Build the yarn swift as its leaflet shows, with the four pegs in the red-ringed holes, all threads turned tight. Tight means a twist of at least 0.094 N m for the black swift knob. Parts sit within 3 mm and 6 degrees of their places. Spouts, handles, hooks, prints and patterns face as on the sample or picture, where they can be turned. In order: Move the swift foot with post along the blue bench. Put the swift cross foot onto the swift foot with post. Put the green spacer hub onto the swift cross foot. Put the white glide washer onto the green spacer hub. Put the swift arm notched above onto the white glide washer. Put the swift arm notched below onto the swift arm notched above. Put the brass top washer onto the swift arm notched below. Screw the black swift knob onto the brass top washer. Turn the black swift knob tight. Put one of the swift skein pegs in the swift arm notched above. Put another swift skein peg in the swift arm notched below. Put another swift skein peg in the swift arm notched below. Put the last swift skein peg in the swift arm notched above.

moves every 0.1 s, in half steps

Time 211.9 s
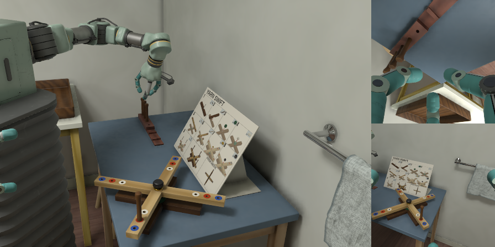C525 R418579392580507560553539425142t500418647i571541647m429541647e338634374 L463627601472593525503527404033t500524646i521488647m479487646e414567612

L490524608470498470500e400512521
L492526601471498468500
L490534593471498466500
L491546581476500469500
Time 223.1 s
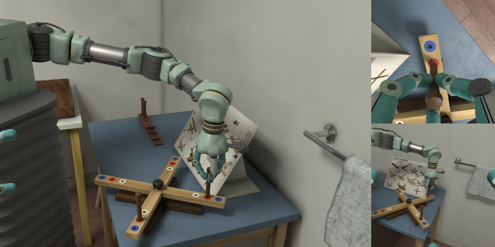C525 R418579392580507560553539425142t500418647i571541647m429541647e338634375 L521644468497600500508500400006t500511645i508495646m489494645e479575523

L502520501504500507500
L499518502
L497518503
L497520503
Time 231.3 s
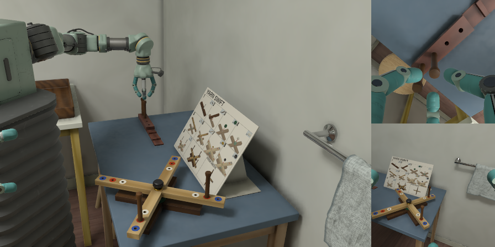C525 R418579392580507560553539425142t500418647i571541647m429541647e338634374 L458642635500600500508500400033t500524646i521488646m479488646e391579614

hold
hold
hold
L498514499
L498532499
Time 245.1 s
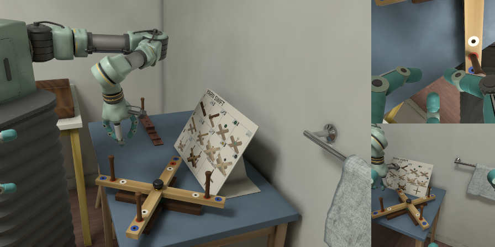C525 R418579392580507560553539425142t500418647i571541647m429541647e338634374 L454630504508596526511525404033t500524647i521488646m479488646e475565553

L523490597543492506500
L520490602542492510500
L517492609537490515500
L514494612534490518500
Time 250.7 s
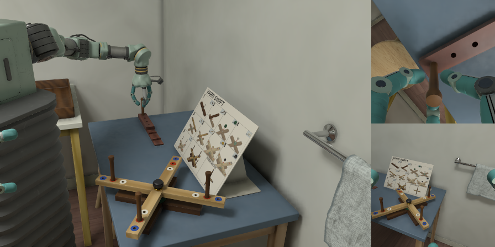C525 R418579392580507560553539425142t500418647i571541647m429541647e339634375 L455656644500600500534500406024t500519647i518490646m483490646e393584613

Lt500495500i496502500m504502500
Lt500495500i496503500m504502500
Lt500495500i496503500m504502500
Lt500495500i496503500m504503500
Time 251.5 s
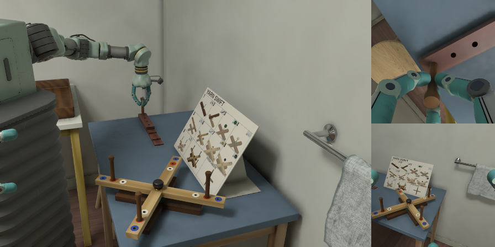C525 R418579392580507560553539425142t500418647i571541647m429541647e339634374 L455656644500600500534500406008t500511646i510494646m488493646e393584613

Lt500480488i477513482m525514482
Lt500482490i480512485m523513484
hold
Li480511486
hold
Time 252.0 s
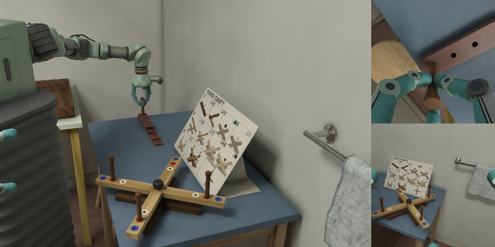C525 R418579392580507560553539425142t500418647i571541647m429541647e339634374 L455656644500600500534500406007t500510646i510495646m488493646e393584613

hold
L498486500
L498470499
L499448494501500504500
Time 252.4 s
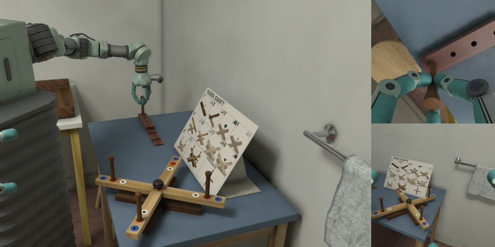C525 R418579392580507560553539425142t500418647i571541647m429541647e339634374 L455653644500600500534500406007t500510646i510495646m488493646e393583613

L501434487504500507500e504462509
L509432471511500518500e520456507
L513440453518500529500
L519452437523500535500
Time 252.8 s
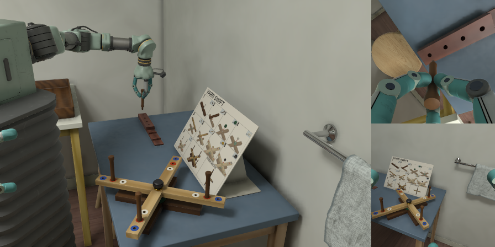C525 R418579392580507560553539425142t500418647i571541647m429541647e339634374 L456643640489599507533510406007t500510646i510495646m488493646e395576614

L521462429526500537500t500482489i479512484m525514482
L522468422528500536500t500480487i476514481m527516479
L523472418528500536500t500482489i479512484m525514482
L523474412529500534500t500480487i476513481m527516479
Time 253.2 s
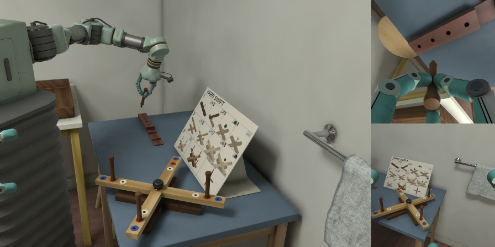C525 R418579392580507560553539425142t500418647i571541647m429541647e339634374 L460638628469593522529531409007t500510646i510495646m488493646e408567614

L526476407531502531500t499482489i479512484m525514482
L526478399534502527500t499480488i476513482m527516479
L528480392534504522500t499482490i479512485m525514482
L531482385533504516500t499484490i480511486m523514483
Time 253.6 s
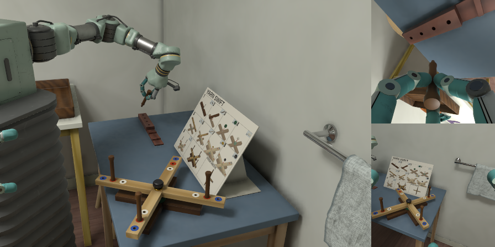C525 R418579392580507560553539425142t500418647i571541647m429541647e339634374 L465634612456581539521551417007t500510646i510495646m488493646e425563609

L531482379531506509500
L532484374527506501500t499483490
L531484370523506494500
Re500500500 L533486368519508487500e587494435
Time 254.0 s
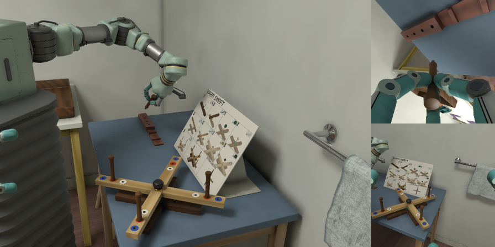C525 R418579392580507560553539425142t500418647i571541647m429541647e339634374 L471632592457573553518564425007t500510646i510495646m488493646e441563600

L533488368514508482500e588484430
Re498498500 L533488370511510479500e586474423
L531488370509508477500e582472417
Re504502499 L530490373504508474500e575478419
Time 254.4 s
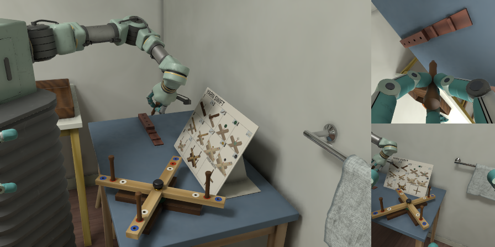C525 R418579392580507560553539425142t500418647i571541647m429541647e338634375 L477631570469574560521567429007t500510646i510495646m488493646e454560588

L530492375499508471500e565482422
L529496379491508471500e550490436
L528496384482508471500
L526498390473506474500
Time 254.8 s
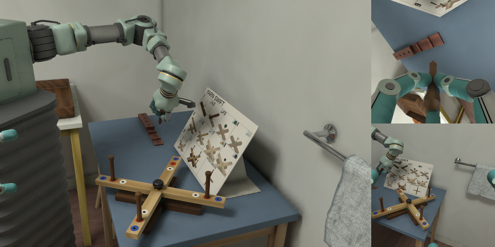C525 R418579392580507560553539425142t500418647i571541647m429541647e338634375 L483631550485580557528559425007t500510646i510495646m488493646e464558577

L526498397467504475500
L523500403462504479500
L523502410460502481500t499484491i480510486
L522504416457502486500
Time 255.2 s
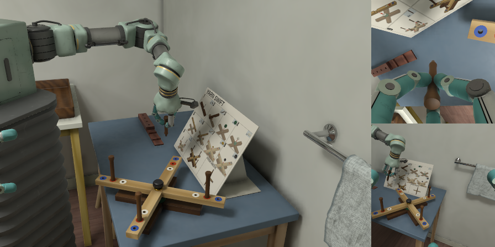C525 R418579392580507560553539425142t500418647i571541647m429541647e339634375 L488632534496592540533539414007t500510646i510495645m488493646e466560574

L521504420456502488500t499481489i477512484m526515480
L521508427453500493500t499483490i480510486m524514483
L518510434453500495500t499484490
L516516442456500499500t499482490i479511485m525515482
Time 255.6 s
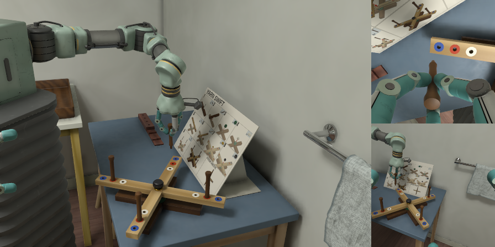C525 R418579392580507560553539425142t500418647i571541647m429541647e339634375 L492634521500599515533514407007t500510646i510494646m488493646e465564576

L513520453463500499500t499480488i476513482m528516478
L508524467473500501500t499484491i480510486m524514483
L504526483t499484491
L500520494t499484491
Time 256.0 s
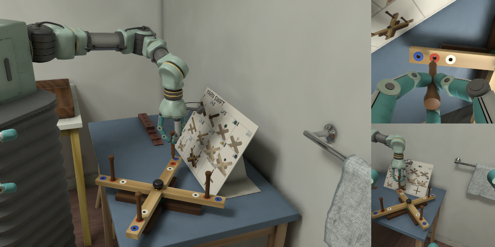C525 R418579392580507560553539425142t500418647i571541647m429541647e339634375 L494638515500600501534501406007t500510646i510494646m488493646e463568577

L498510499498500499500t499484491
Lt499484491
Lt499484491
Lt499484491
Lt499484491
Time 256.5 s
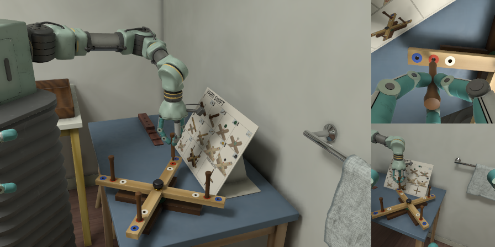C525 R418579392580507560553539425142t500418647i571541647m429541647e339634375 L494639515500600500534500406007t500510646i510494646m488493646e463569577

L500500498t499484491
L501504498501500504500t498484491
L501508496t498484491
L500510498t498484491
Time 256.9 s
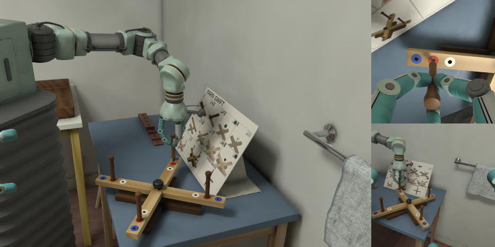C525 R418579392580507560553539425142t500418647i571541647m429541647e339634375 L494640515499600501534501406007t500510646i510494646m488493646e463569577

L498510499t498484491
L498508500t498484491
L498506500t498484491
L498506500t498484491i480510487
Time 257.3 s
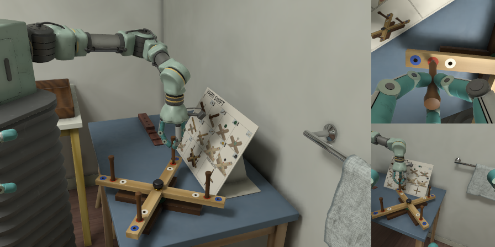C525 R418579392580507560553539425142t500418647i571541647m429541647e339634375 L494642515498600501534501406007t500510646i510494646m488493646e464570576

L499508502496500501500t498484491
L500512506494500501500t498484491
L500514508490500502500t498484491
L501518510488500503500t498484491m524514482
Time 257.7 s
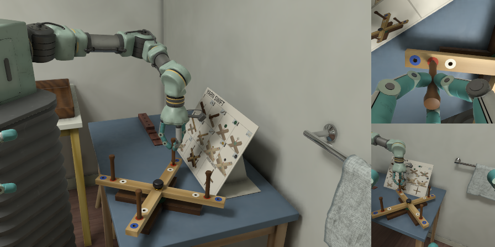C525 R418579392580507560553539425142t500418647i571541647m429541647e339634375 L494644515497600497533498406007t500510646i510494646m488493646e463571577

L500520506490500502500t498484491
L499520504t498484491
L498518500t498484491
L498518499t498481489i478512484m527516479
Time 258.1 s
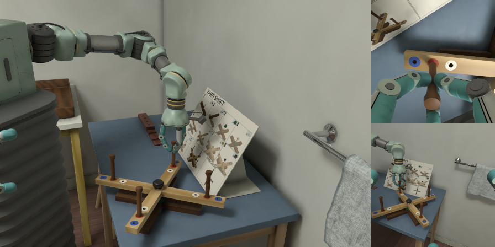C525 R418579392580507560553539425142t500418647i571541647m429541647e339634375 L494647516497600494534495406007t500510646i510494646m489494646e461572579

L498520499t498479487i475514481m529517476
L496524499t498477485i472515478m532518473
L496524499t498477485
L496520499t498477485
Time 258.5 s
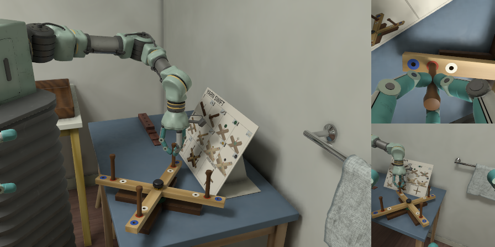C525 R418579392580507560553539425142t500418647i571541647m429541647e339634375 L495649516497600493534495406006t500509645i510495645m489493645e462573578

L496520501t498478486m531518474
Lt500477484i472516476m530518476
hold
hold
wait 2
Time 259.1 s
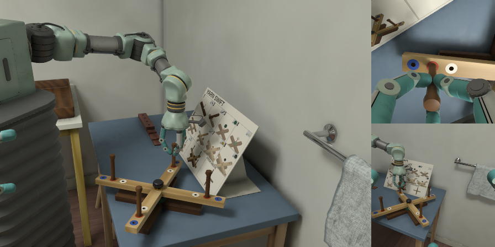C525 R418579392580507560553539425142t500418647i571541647m429541647e339634375 L495650515497600493534495406006t500509645i509495645m489493645e462574578

L494504501502500501500
L494490500506500500500
L493480496512500497500
L494474491516500496500
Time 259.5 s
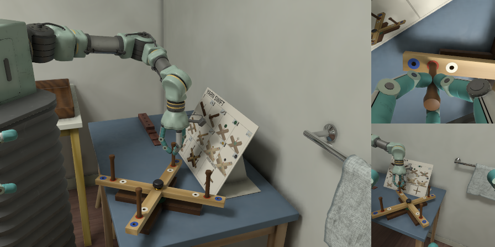C525 R418579392580507560553539425142t500418647i571541647m429541647e339634375 L494648515497600497534498406006t500509645i509495645m489493646e462573577

Lt500479487i474514480m528516479
Lt500484491i480511486m522513485
L496494501
hold
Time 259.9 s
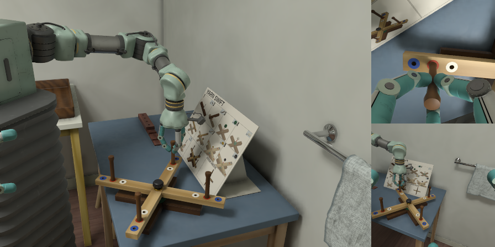C525 R418579392580507560553539425142t500418647i571541647m429541647e339634375 L494646515498600501534502406007t500510645i510495645m489493646e464572575

Lt500483490
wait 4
Lt500487493i484509490m517510489
Lt500495498i494503497m506504497
Lt500501500i501500500m499500500
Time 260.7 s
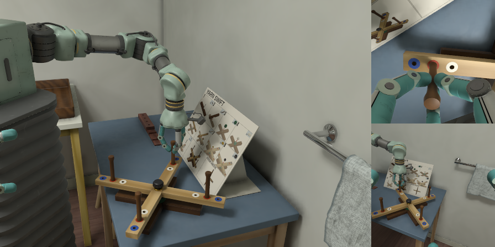C525 R418579392580507560553539425142t500418647i571541647m429541647e339634375 L494646515498600501534502406009t500511646i510494646m488493646e464572575

Lt500502500i502499500m499499500
Lt500503499i502499499m498499499
Lt500504499i503498499m497498499
Lt500509500i507495500m493496500
